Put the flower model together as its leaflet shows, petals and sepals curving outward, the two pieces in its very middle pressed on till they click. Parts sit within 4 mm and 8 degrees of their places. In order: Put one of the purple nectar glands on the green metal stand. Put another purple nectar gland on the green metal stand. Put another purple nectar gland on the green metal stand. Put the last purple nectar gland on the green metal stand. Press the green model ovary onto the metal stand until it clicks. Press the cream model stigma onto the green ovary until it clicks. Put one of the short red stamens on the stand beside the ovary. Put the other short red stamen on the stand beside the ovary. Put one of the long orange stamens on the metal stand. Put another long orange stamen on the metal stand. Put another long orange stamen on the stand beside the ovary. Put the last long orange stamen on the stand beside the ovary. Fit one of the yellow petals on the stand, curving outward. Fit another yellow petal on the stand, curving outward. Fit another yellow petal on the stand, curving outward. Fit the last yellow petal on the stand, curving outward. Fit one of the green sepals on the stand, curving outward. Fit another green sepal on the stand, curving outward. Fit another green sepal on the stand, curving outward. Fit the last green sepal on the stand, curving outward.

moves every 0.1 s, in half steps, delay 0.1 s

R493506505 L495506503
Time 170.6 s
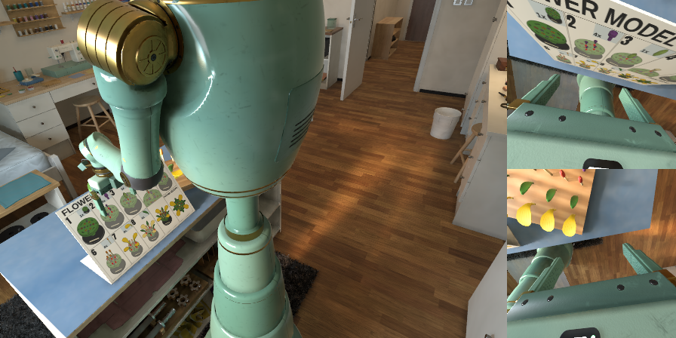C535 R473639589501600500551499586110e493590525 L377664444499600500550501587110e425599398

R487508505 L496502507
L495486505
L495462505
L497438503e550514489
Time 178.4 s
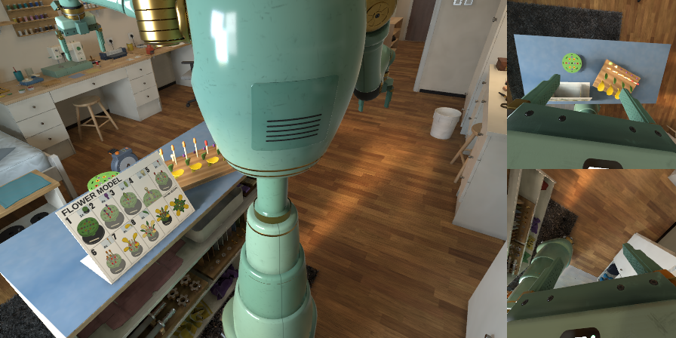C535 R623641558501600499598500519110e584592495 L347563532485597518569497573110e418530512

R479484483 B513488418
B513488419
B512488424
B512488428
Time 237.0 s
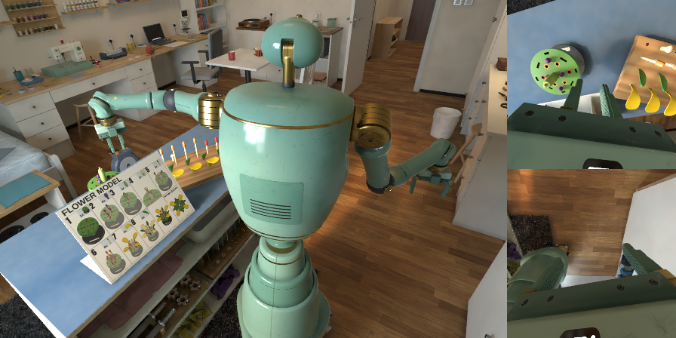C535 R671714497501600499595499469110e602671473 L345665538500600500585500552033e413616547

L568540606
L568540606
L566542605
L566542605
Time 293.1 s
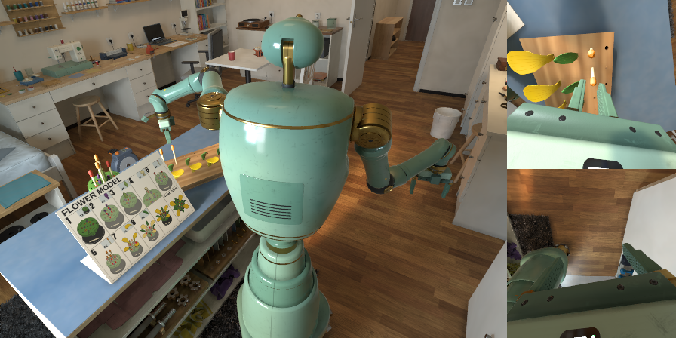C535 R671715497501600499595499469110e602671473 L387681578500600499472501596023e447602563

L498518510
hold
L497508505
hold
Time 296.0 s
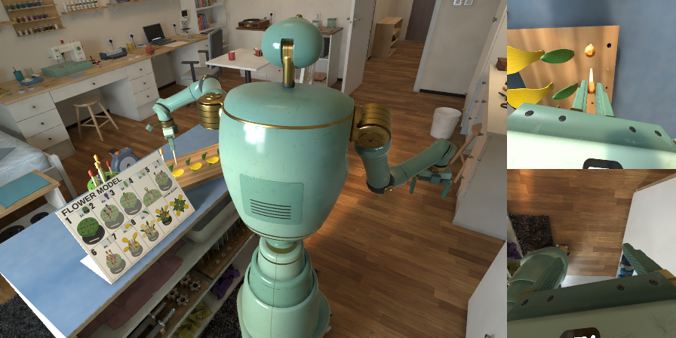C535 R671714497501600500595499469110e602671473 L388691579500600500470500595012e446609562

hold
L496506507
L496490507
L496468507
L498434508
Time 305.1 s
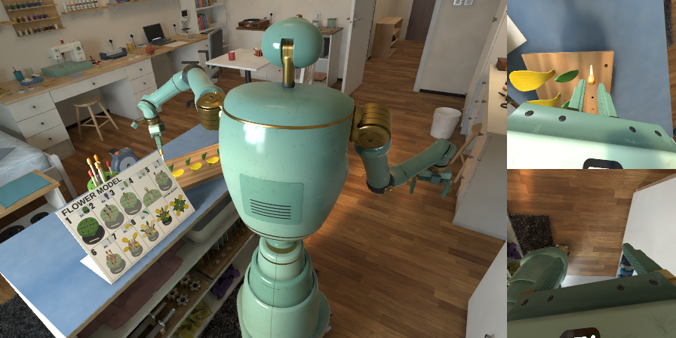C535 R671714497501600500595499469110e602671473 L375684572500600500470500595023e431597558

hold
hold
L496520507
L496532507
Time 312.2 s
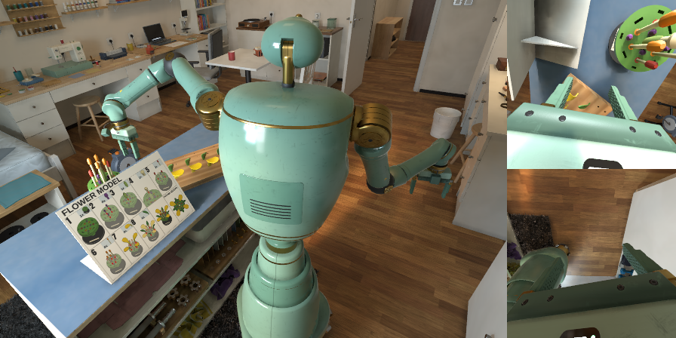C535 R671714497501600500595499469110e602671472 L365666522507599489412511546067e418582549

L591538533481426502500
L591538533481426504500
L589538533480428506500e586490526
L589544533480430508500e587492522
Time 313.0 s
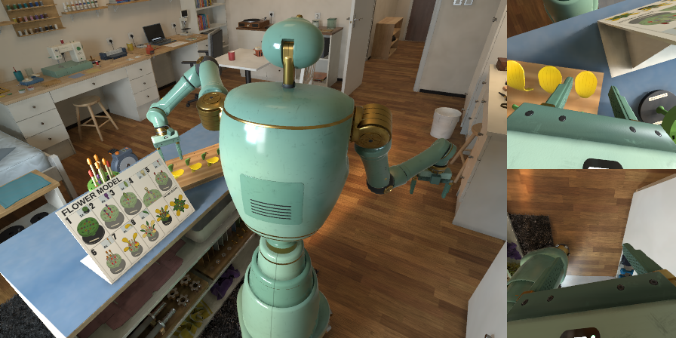C535 R671715497501600500595499469110e602672473 L401684534516595474413501451067e445590561

L506560508498494500500
L499538506
L496524507
hold
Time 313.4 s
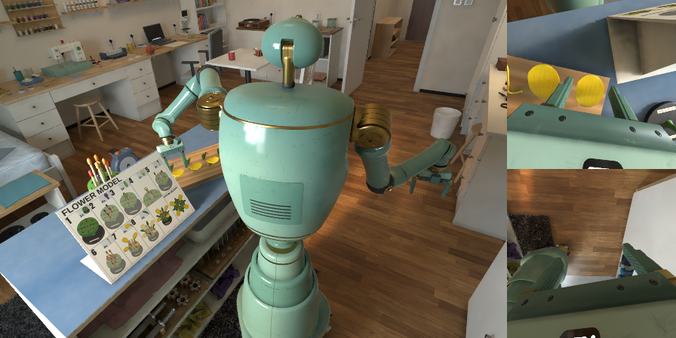C535 R671714497501600500595499469110e602672473 L403694534517595473415500447067e445598562

L497508505
hold
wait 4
L498506508
hold
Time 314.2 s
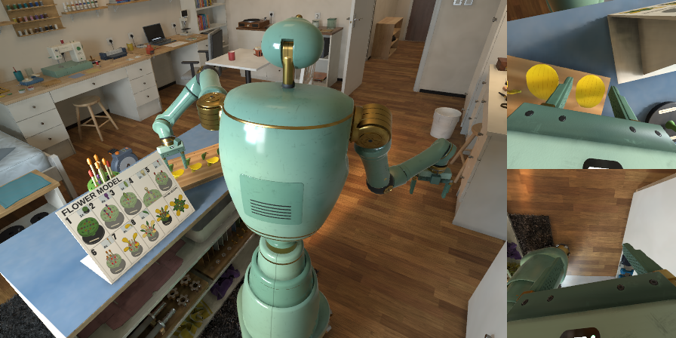C535 R671714497501600500595499469110e602672473 L403695534517595473415500447067e444599562

hold
L497504505
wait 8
L495520505502500500500
L495534505
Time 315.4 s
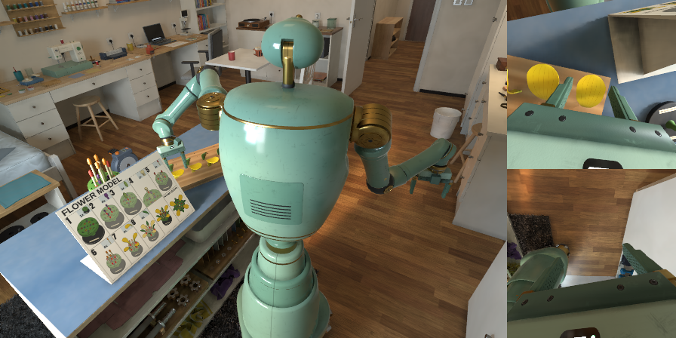C535 R671714497501600500595499469110e602672473 L403695534517595473415500447067e444599562

L495542505
L497540505500500500500
L497530505
L497518505500500500460
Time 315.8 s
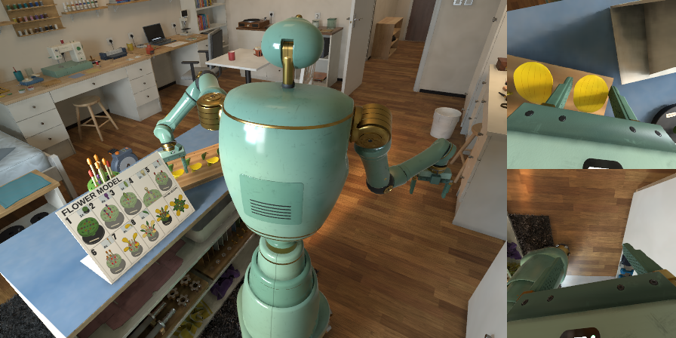C535 R671714497501600500595499469110e602672473 L403702534516595474415500447067e443604562

L497510505500500500460
L499506506500500500460
L499506506500500500490
L497504505500500500490
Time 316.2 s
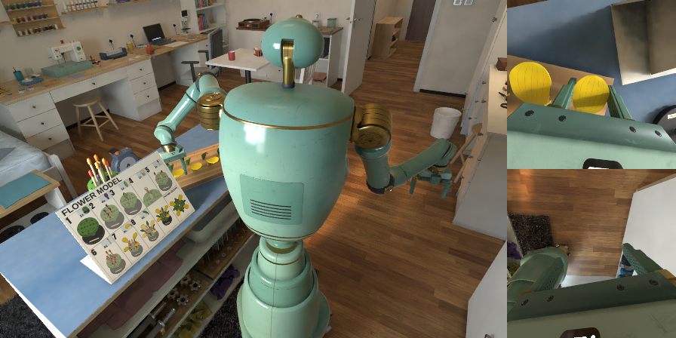C535 R671714497501600500595499469110e602672473 L403703534516595474415499447055e443605562

L497488505500500500490
L497468505
L495436505e526424502
L487410503502506498500
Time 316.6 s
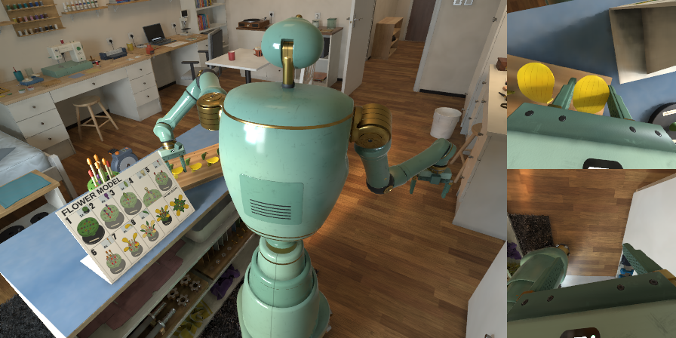C535 R671714497501600500595499469110e602672473 L403698534516595474415499447055e444603562

L462402497504520499500
L431408488506534499500
L402424481508550500500
L384440477510558500500
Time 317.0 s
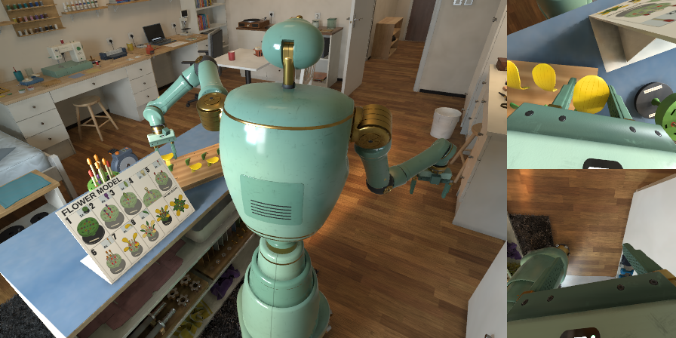C535 R671715497500600500595499469110e602672473 L393677532511596476407501462055e444589561

L376446476510564502500e454456477
L375446473509566504500
L375448473507566506500
L372448475503566505500
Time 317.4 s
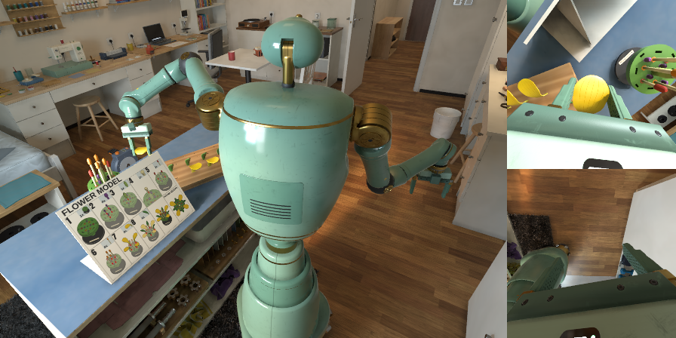C535 R671714497500600500595499469110e602671473 L372666527501598480400502501055e430584556

L370446476501566506500
L372448475501566506500
L372446475500566508500
L370446474498566510500
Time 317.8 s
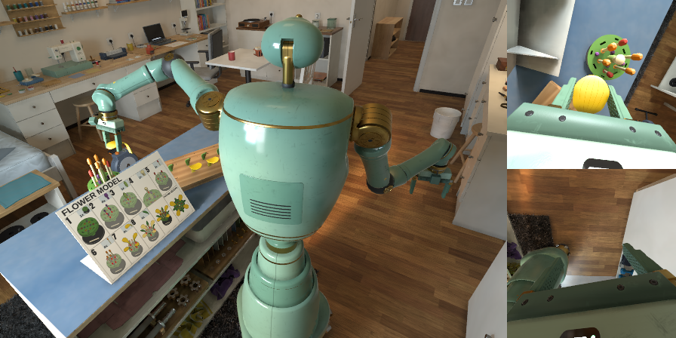C535 R671714497500600500595499469110e602671473 L343653520488598485414498552055e416583548

L370446476493566511500e447474445
L366446475491568510500
L366452477491566510500
L364464477489564512500
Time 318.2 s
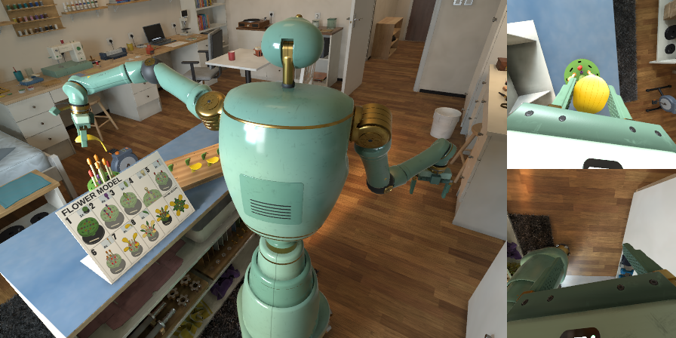C535 R671715497500600500595499469110e602671473 L322643514478597488442497582055e401583534

L387514484491554512500
L413562494493540511500
L442574509496524507500
L467562517
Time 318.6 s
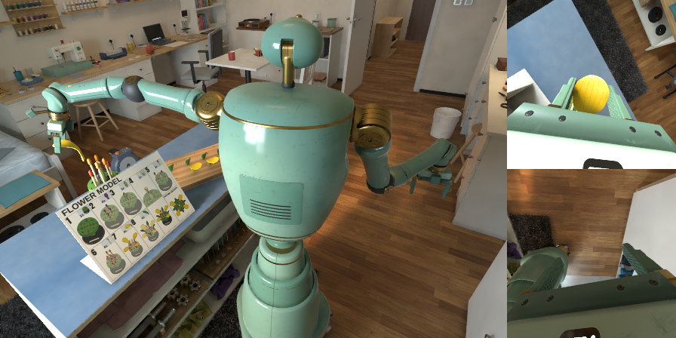C535 R671714497500600500595499469110e602671473 L300646508467594493478500598055e387592516

L481542520
L486526515
L487516513
hold
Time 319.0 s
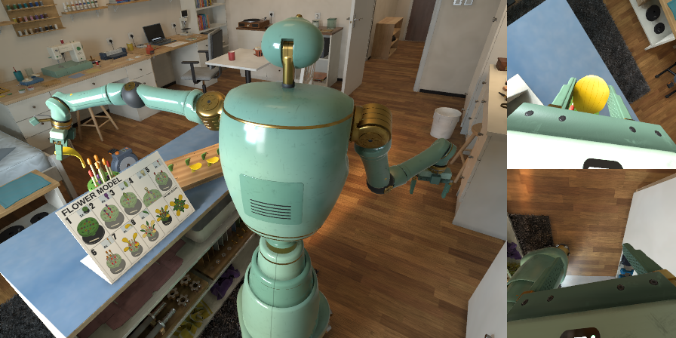C535 R671714497501600500595499469110e602671473 L299652509466594494480499598055e386597514

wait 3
L486510509
L486510507
hold
hold
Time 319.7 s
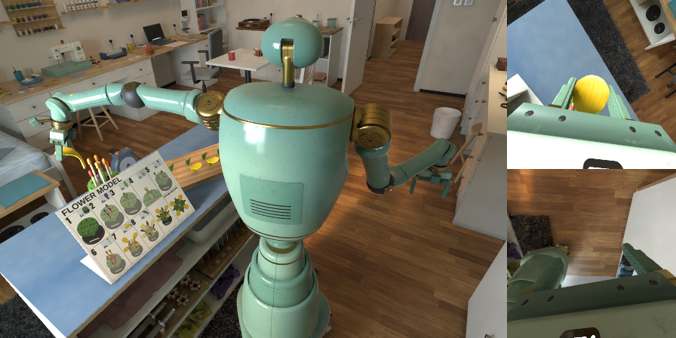C535 R671714497501600500595499469110e602672473 L299653509466594494480499598055e386597514

hold
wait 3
L490522508
L492536506500500498500
L492552508
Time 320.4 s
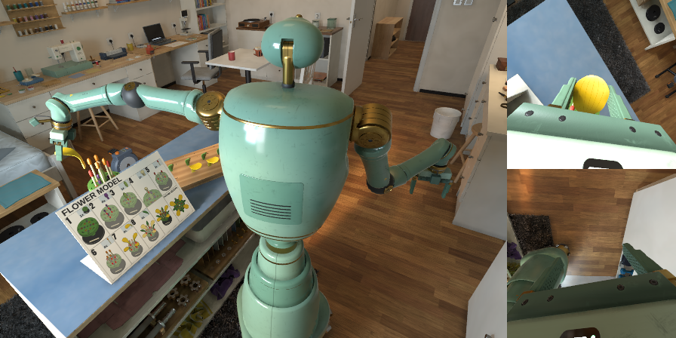C535 R671714497501600500595499469110e602671473 L299653508466594494480499598055e386597515

L490564510
L489570512
L489570512
L491562512
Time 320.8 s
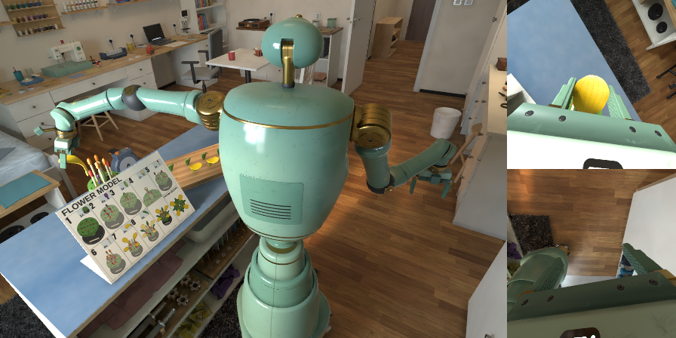C535 R671714497501600500595499469110e602671473 L299661508465594494480499598055e386600514

L491550512
L489538514
L487532513
L487526513
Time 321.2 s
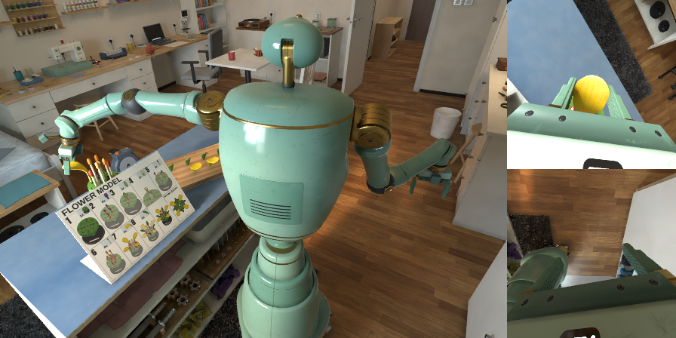C535 R671714497501600500595499469110e602671473 L300669508465593494480499598055e385603513

hold
hold
hold
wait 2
L485522513
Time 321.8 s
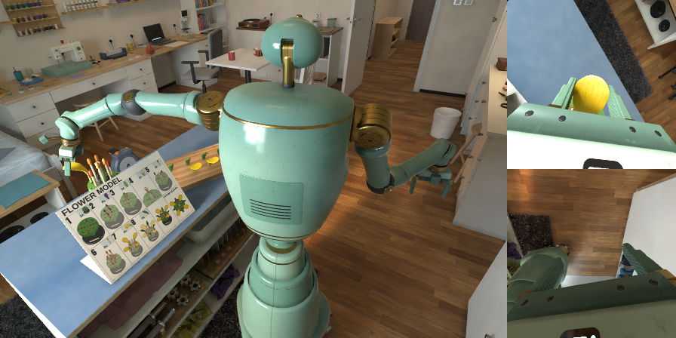C535 R671714497501600500595499469110e602671473 L300671508465594494480499598055e385603512

hold
hold
hold
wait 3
L484522515
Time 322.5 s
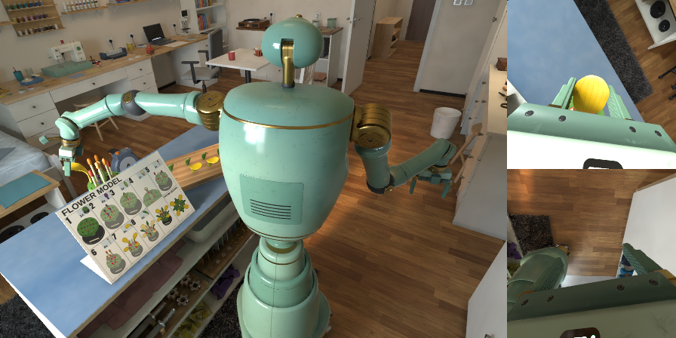C535 R671714497501600500595499469110e602671473 L300671508465593494480499598055e385603512

L484524515
L487530513
L487532513
L485534513
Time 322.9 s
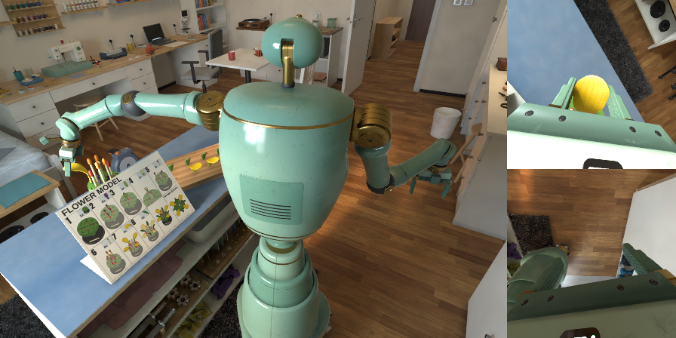C535 R671714497501600500595499469110e602671473 L300672508465593494480499598055e384604511

L485534513
L483536512498502498500
L481534510
L481534510497502497500
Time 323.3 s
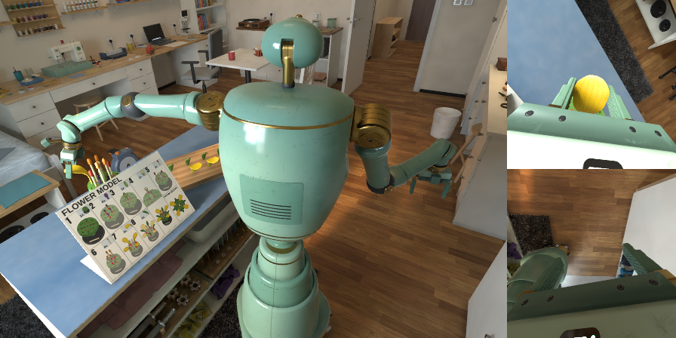C535 R671714497501600500595499469110e602671473 L300674508465593494480498598055e384605511

L481534510
L481536510
L480532508
hold
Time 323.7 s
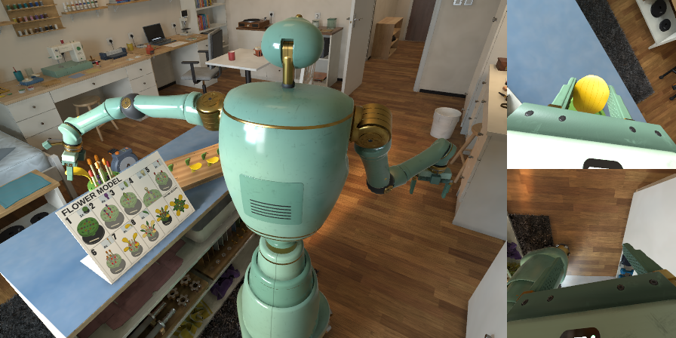C535 R671714497501600500595499469110e602671473 L300677508464593495480498598055e384606510

hold
hold
L480524508495504497511
L479524510
L479522510497502497500
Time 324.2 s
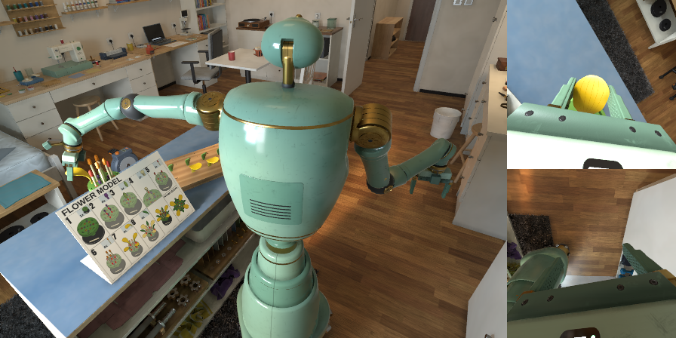C535 R671714497501600500595499469110e602671473 L300677508465593495480498598066e384606509

hold
L480514508
L481500512497502495500
L484470515499500496500
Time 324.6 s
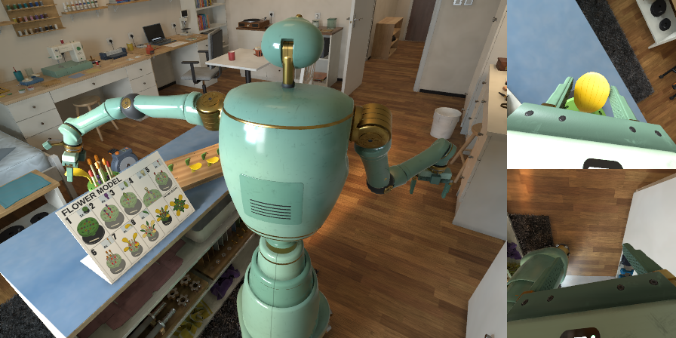C535 R671714497501600500595499469110e602672473 L300677508465593495480498598066e384606510

Re516498485 L484432515499500496500e519440550
L500406518501494496500e534418567
L533406526505484497500
L569428538509472496500
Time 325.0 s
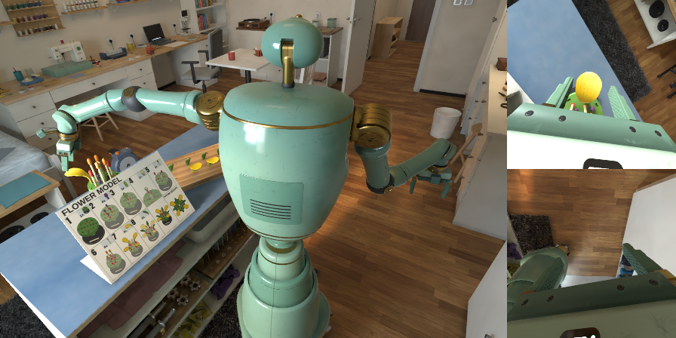C535 R671714497501600500595499469110e602672473 L301662509467594494479498598066e386599515

L600468548512464494500
L617502552512460492500
L624526551512458492500
L625534553512458491500e607436572
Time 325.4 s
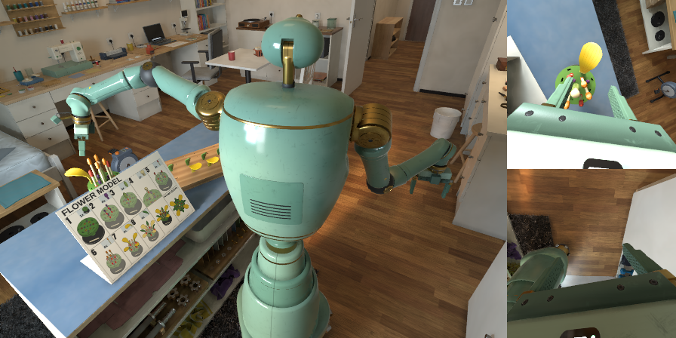C535 R671714497501600500595499469110e602672473 L320652517469595495457491590066e401584536

L627538554512456491500e605442559
L625536553512458491500e606446549
L623536553510458490500e606452541
L623536553510458490500
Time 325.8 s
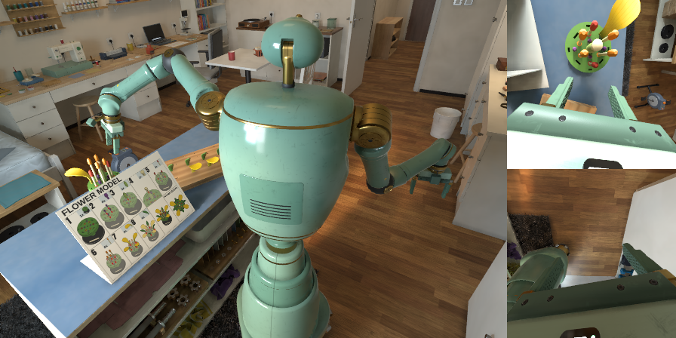C535 R671715497501600499595499469110e602672473 L346658527474597497432484572066e420578549

L624536551510458490500
L627536554510458490500
L625536553508458492500
L625536553508458492500
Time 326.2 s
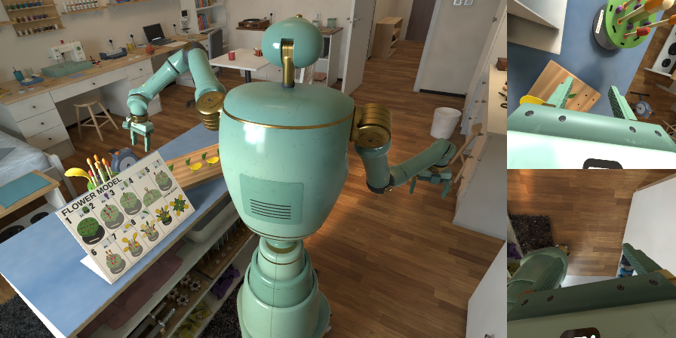C535 R671714497501600500595499469110e602671473 L371664537480598498413483547066e438574555

L626536551507458489500
L624534551507458489500e603462489
L626534551507458489500
L626534551506458491500
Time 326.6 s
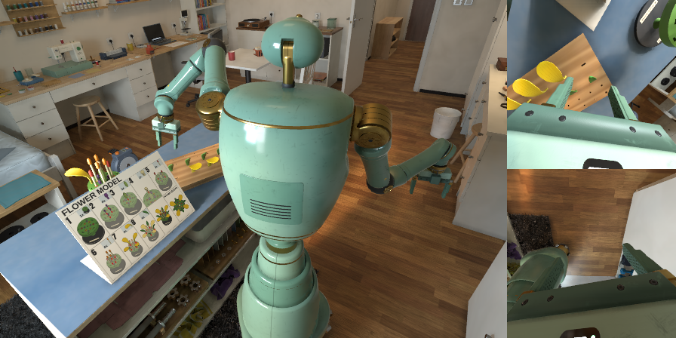C535 R671714497501600499595499469110e602671473 L397670548485599499403486517066e456572557

L625534553506458491500
L625534553506458491500
L623532553505458489500
L625532553505456489500
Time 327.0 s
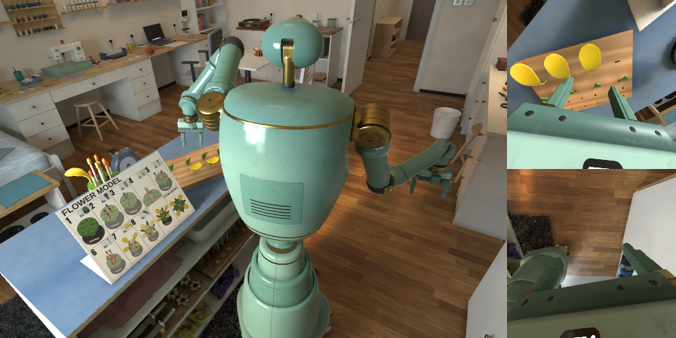C535 R671714497501600500595499469110e602672473 L423676557490599501401490487066e473572556

L623532553505458489500
L617538552504460491500
L604550547502466492500e586514466
L580558537502474492500e576532474
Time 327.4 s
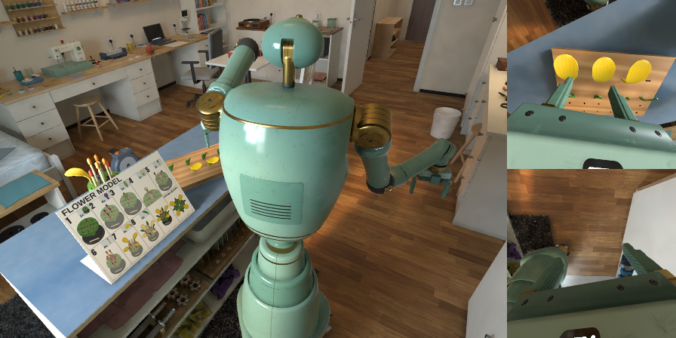C535 R671714497501600500595499469110e602672473 L448682567496600502410497457066e487573552

L544560522501486494500e560534481
L516550512e536524488
L503534507e528504486
L501520506e526494483
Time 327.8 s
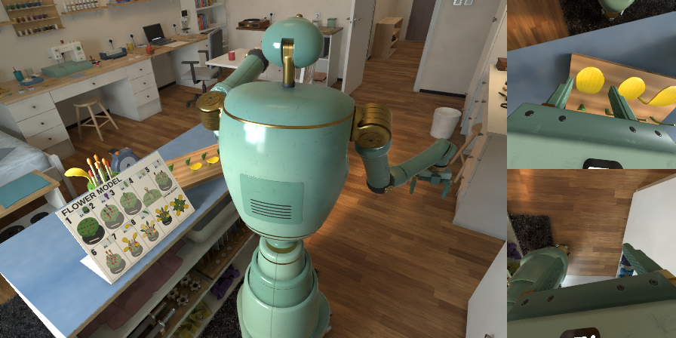C535 R671714497501600500595499469110e602671473 L458693571498600502416500447066e494584552

hold
hold
hold
hold
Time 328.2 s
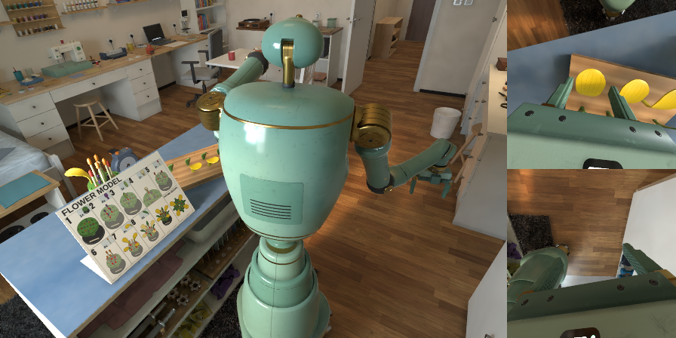C535 R671714497501600500595499469110e602672473 L458695571498600502415500447066e494586553

hold
L505502507
L506502508
hold
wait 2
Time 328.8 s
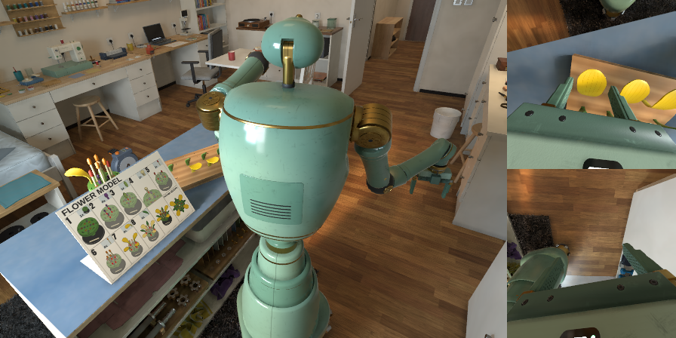C535 R671714497501600500595499469110e602671473 L459695572498600502415500447066e494585552

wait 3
L501518504502500500500
L499534506
L499542506e530516486
L501540506e530516486
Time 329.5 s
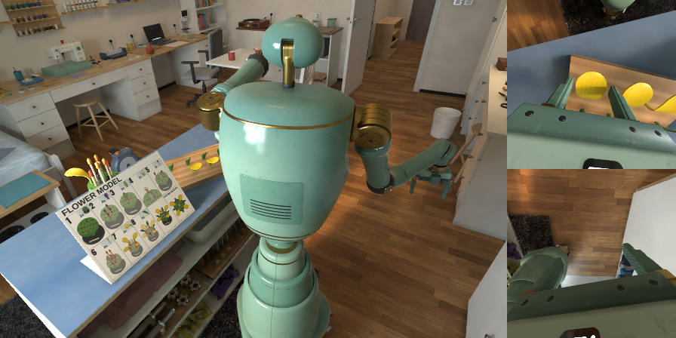C535 R671714497500600500595499469110e602671473 L459699572498600503415500447066e494588553

L501528504e535504481
L503518505500500500460e533494481
L502506509500500500460e527482482
L501506506500500500460
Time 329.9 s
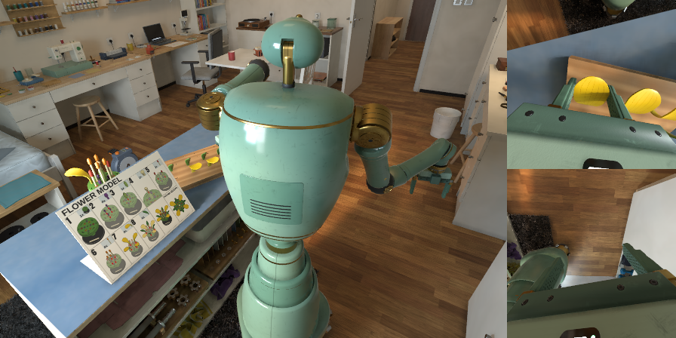C535 R671714497501600500595499469110e602672473 L459703572498600503415500447055e495593554

L501506506500500500490
L501504506500500500490
L501488506500500498490
L501466506
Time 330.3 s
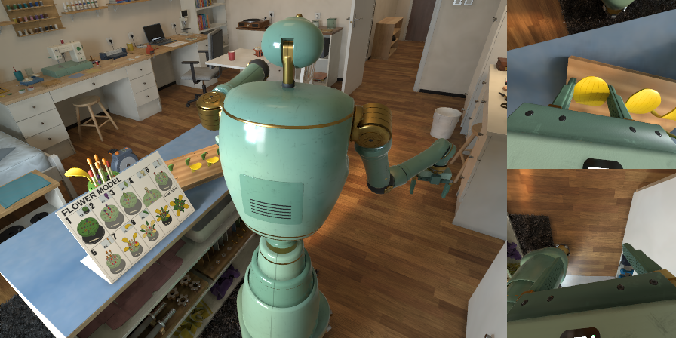C535 R671715497501600499595499469110e602671472 L459703572497600503415499447055e495593554

L501430506
L495402503
L474394488498502500500
L449396472498504500500
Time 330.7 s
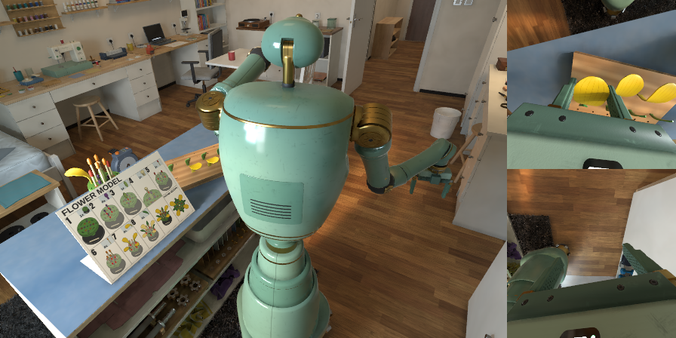C535 R671714497501600500595499469110e602671472 L458686571498600504415501447055e496582550

L426412456498506500500
L410432444496506499500
L399450438496508499500
L394458435498508500500
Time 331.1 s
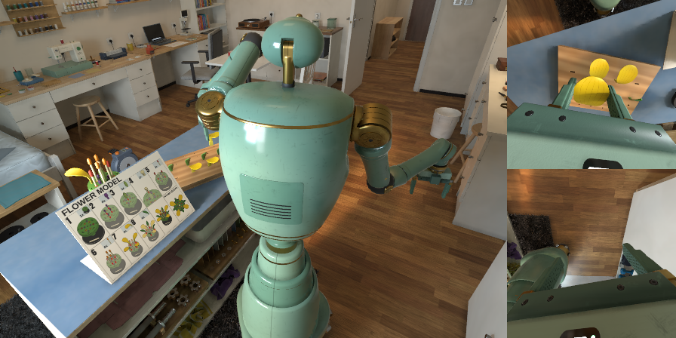C535 R671714497500600500595499469110e602671472 L442669561498600504413500450055e491568547

L392462434498510500500
L394464435498510500500
L394464435498508502500e442458487
L394464435496508501500
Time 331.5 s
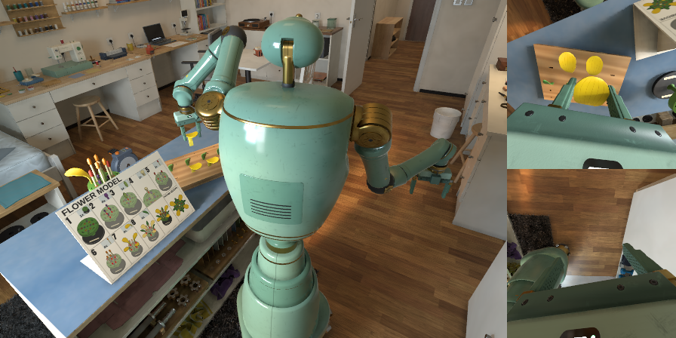C535 R671714497500600500595499469110e602671472 L423661548499600503410501456055e474562550

L392462434496510501500
L390462434498510500500
L389462431498508500500
L389462431498508502500
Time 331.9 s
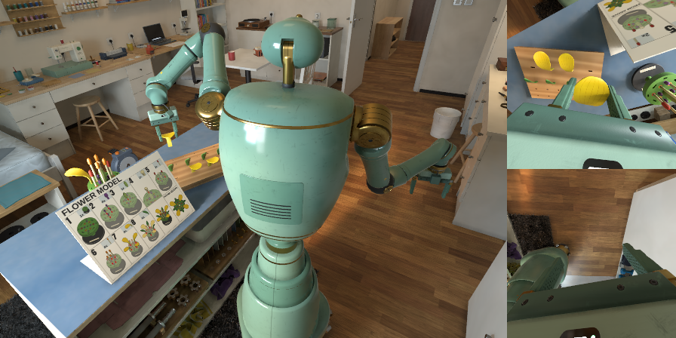C535 R671714497500600500595499469110e602671473 L399651532500600502408501462055e455558550

L390462434498508502500e430472465
L390460434498510502500e427474459
L389462431496510501500e429478453
L389462431496508501500
